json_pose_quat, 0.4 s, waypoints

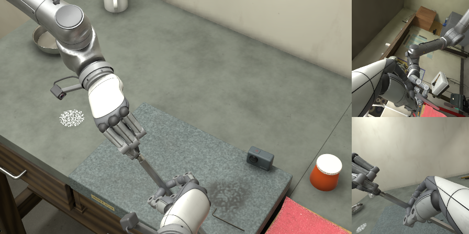R 662 -118 286, -26 76 -59, 86 46 21, 0, tips 18 41 123, 19 62 124, 7 49 67, -11 46 60. L 620 -77 348, 51 -46 -72, 8 87 -50, 0, tips 18 -40 122, 19 -59 123, 7 -48 73, -11 -45 64. Camera 565 -689 1092, 14 67 -73, 98 -18 2
{"right": {"position": [0.662, -0.118, 0.286], "rotation": [0.330, -0.418, -0.788, -0.310], "gripper": 0.000, "thumb": [0.018, 0.041, 0.123], "index": [0.019, 0.062, 0.124], "middle": [0.007, 0.049, 0.067], "ring": [-0.011, 0.046, 0.060]}, "left": {"position": [0.620, -0.077, 0.348], "rotation": [0.267, -0.032, 0.928, -0.258], "gripper": 0.000, "thumb": [0.018, -0.040, 0.122], "index": [0.019, -0.059, 0.123], "middle": [0.007, -0.048, 0.073], "ring": [-0.011, -0.045, 0.064]}}

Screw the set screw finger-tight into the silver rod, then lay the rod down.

{"right": {"rotation": [0.329, -0.418, -0.788, -0.310], "thumb": [0.015, 0.071, 0.105], "index": [0.024, 0.036, 0.107]}, "left": {"gripper": 0.015, "thumb": [0.016, -0.029, 0.122], "index": [0.017, -0.072, 0.123], "middle": [0.007, -0.048, 0.075], "ring": [-0.011, -0.043, 0.070]}}
